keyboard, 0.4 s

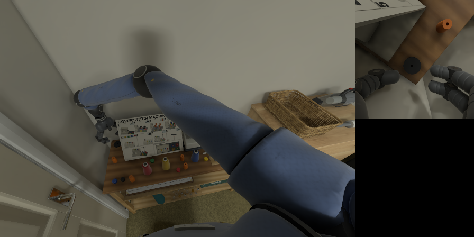R -462 773 570, 5 100 -5, -71 0 -70, 50, tips 0 -37 161, 15 35 161, -15 35 161. Base. Camera 881, 0 71 70, 100 0 0

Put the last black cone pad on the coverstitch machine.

> a3 f42 w8 i1 e4 j1
